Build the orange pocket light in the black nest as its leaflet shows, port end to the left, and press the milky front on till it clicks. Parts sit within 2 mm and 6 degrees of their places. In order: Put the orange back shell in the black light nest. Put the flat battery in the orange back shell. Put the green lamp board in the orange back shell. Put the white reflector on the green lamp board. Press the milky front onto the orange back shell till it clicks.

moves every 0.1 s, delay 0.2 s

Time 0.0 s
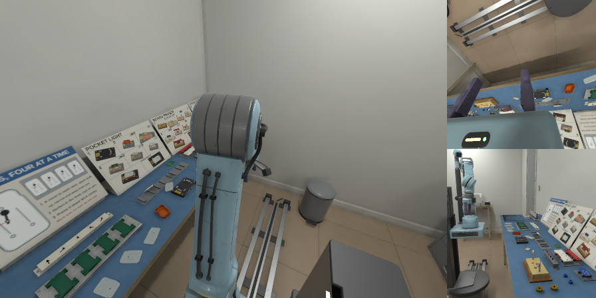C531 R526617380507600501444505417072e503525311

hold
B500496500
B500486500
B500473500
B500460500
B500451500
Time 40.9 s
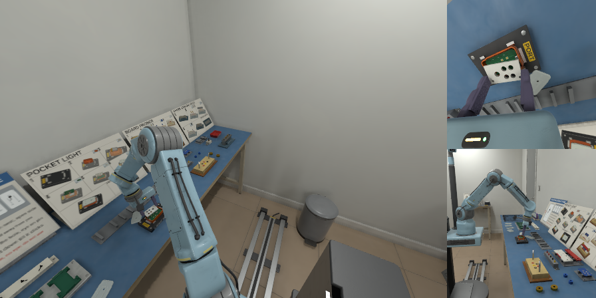C531 R413658371521597488439503420055e458556350

R504502500500496499500
hold
R500500500500499500500
hold
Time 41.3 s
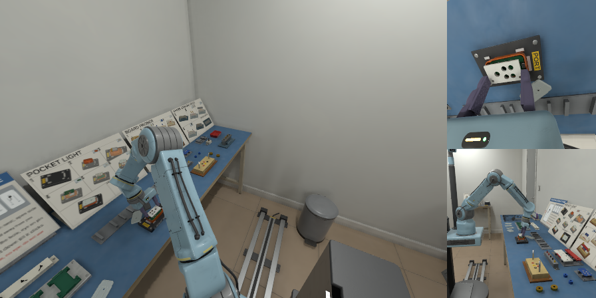C531 R417660371526596490455503411055e458556350

hold
hold
R500504501
R499508501
R499507501500499500500
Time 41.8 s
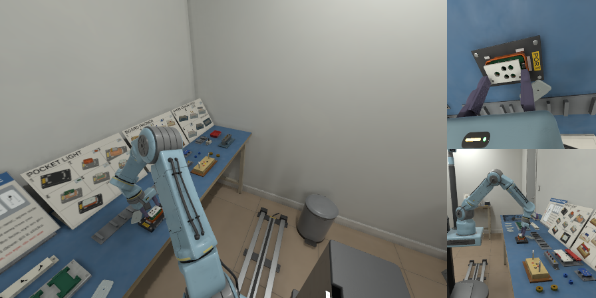C531 R417660371526596491456503410055e458556350

R500504500
hold
hold
hold
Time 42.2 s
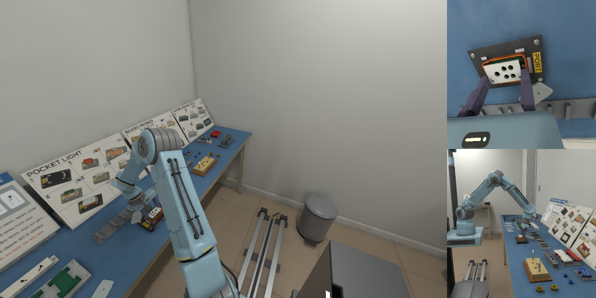C531 R417663371527596491457503410055e457557351

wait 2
R499500501500501499500
hold
R500501500501501500500
R501501500501501500510
R500501500500500500506
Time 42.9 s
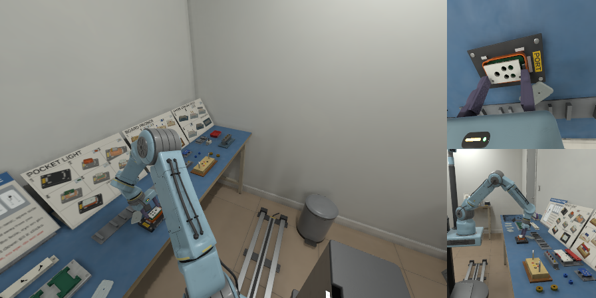C531 R417663372527596491456504410055e456558351

hold
hold
hold
hold
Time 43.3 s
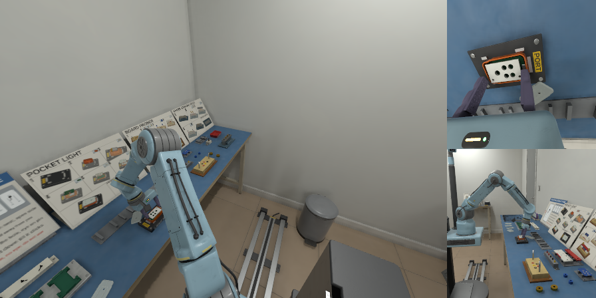C531 R417663372527596491455504411061e456558351

hold
hold
hold
hold
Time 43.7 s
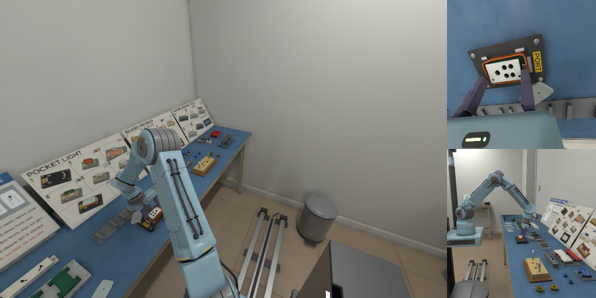C531 R417663372527596491455504411061e456558351

hold
hold
hold
hold
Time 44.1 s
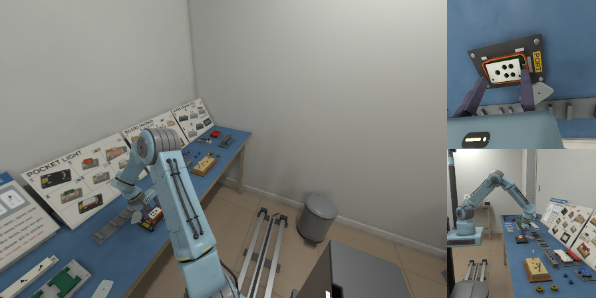C531 R417663372527596491455504411061e456558351

hold
hold
R500500500499500500500
R500499499498501501500
R499499499498501501500
